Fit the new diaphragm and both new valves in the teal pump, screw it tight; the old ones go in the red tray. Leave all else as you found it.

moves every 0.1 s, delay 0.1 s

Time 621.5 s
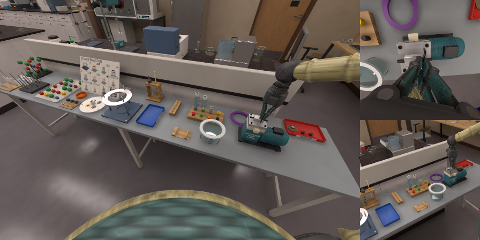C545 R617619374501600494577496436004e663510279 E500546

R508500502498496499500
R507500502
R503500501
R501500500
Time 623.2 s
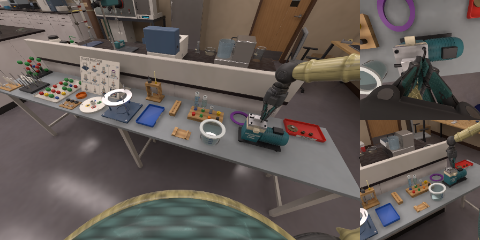C545 R619621375501600492575494434004e662510281 E500546

R492501510500537500500e488490511
R492501514500546500500e483485514
R494501515501548500500e482484513
R497501516501549500500e482485512
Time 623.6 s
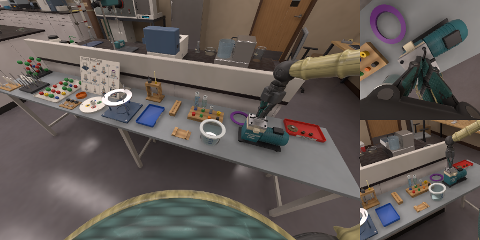C545 R617621379497600492530493405004e658506285 E500546

R500501516501549500500e481485511
R503501516500550500500e480484511
R505501515500549499500e479483510
R508501513501549499500
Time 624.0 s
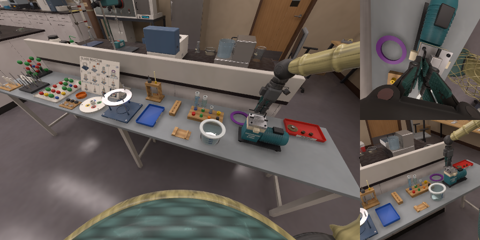C545 R617621386492600496458493410004e649499290 E500546

R510501511501549499500
R512501509501550500500
R514501507500550499500
R515501504500549499500e471481509
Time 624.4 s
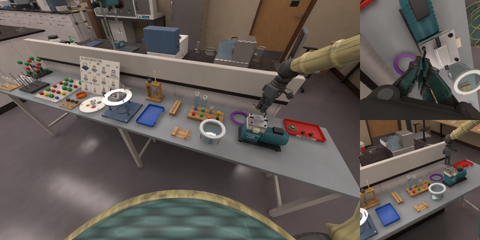C545 R622621391492600502408493462004e639491294 E500546

R515500501500548499500e471482509
R514500499500545499500
R512500497500540499500
R510500495500538499500
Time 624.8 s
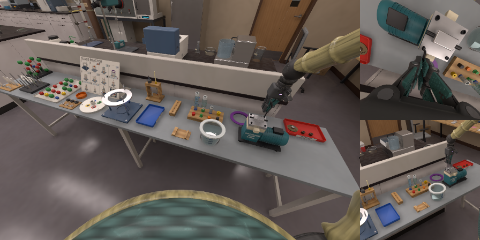C545 R629621391496600507407494536004e624482298 E500546

R510500493500538500500
R509500492499537500500
R507500491499537500500
R505500490499537499500e467491510
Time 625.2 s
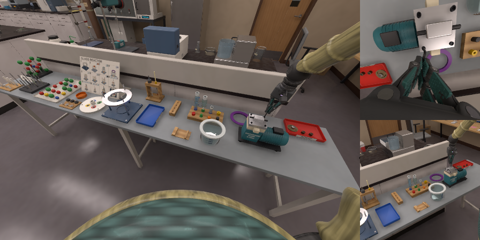C545 R633621388499600508435494576004e614478301 E500546

R504500489500538499500e466492511
R502500488499538500500e465493512
R501500487499538500500e465495513
R499500487499539500500
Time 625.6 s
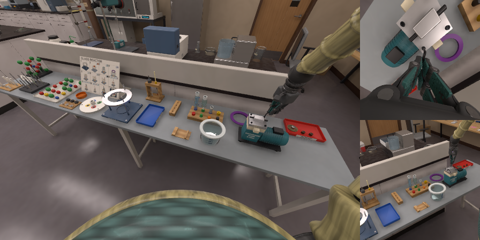C545 R635621383504600507485494599004e600474305 E500546

R497500487499539501500
R495500488499539501500
R494500489499537501500
R494500492500528501500
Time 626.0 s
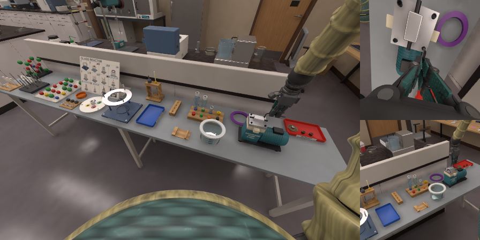C545 R635621378508600504540494592004e584473311 E500546

R495500495500520501500
R496500496500516502500
R496500497500515502500
R495500497500515501500
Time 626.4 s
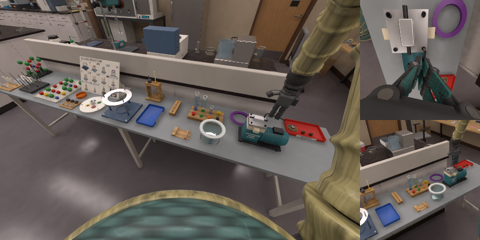C545 R633621376508600501565494576004e573475315 E500546

R495500497500515501500
R495500497501515501500
R495500497501515501500
R495500497501515501500
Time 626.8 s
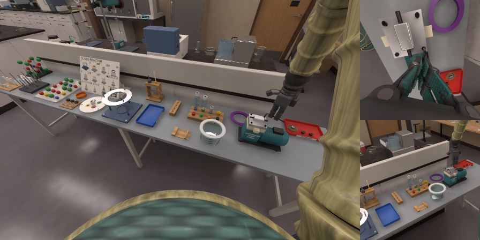C545 R632621374509600499576493565004e569475317 E500546

R494500498500515502500
R494500498501515502500
R494500498501515501500
R494500498501515501500
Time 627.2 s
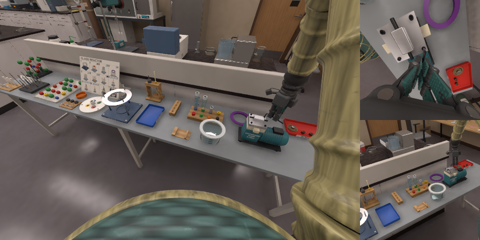C545 R630621374509600498587494549004e563477319 E500546

R494500498501515501500
R494500498501515501500e494502502
R493500499501516501500
R493500499501516501500
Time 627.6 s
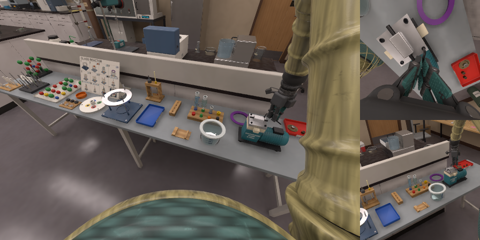C545 R629621373508600495595493530004e557479321 E500546

R493500499502515501500
R493501499502515501500
R493500499501516501500
R500499500500498500500
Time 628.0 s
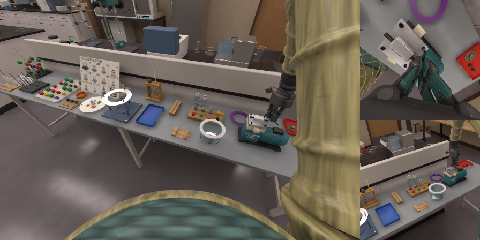C545 R627621372508600495599493515004e553480323 E500546

hold
hold
hold
hold
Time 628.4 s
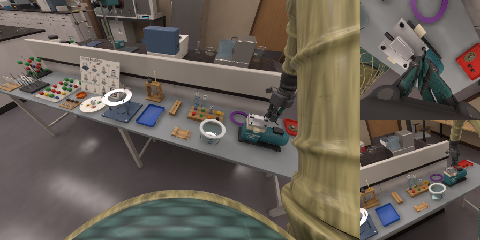C545 R628621372508600495598493518004e554480322 E500546

hold
R500499500500499500500
R501499500500497500500
R500497500
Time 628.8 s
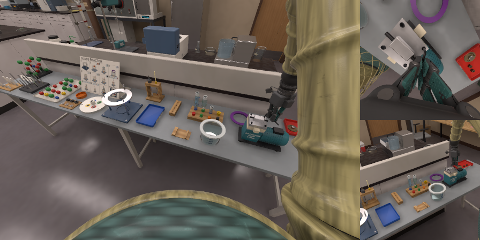C545 R628621372508600495598493520004e554480322 E500546

R500495500
R500495500
R500497500
hold
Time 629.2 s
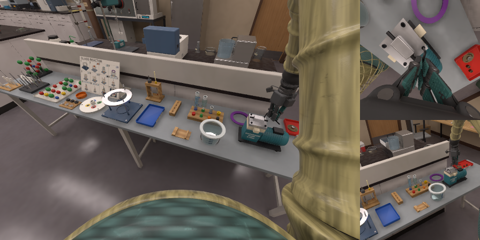C545 R628619372508600495598493521004e554479321 E500546

hold
R497488500502498503500
R493478500504497506500
R477479500504494506500
R459488502502491504500
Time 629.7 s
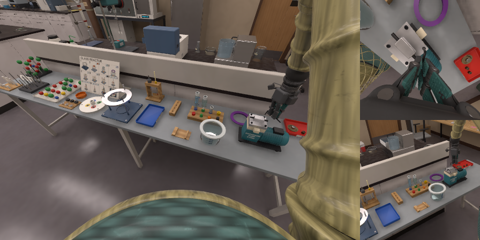C545 R626613373503600499597497524004e556473314 E500546

R447494505500490502500
R444498505500490501500
R446500503500490500500
R447500503500490500500e473495488
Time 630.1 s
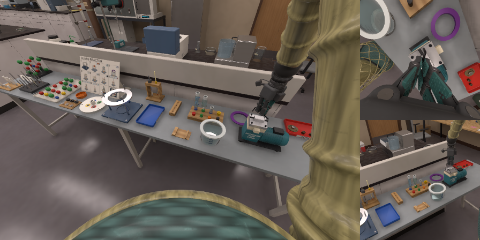C545 R607611374501600500593499537004e548470310 E500546

R446500503500490501500e475496488
R446500504500490501500e473498488
R445500504500491501500e482496487
R445500504500491501500e493493486
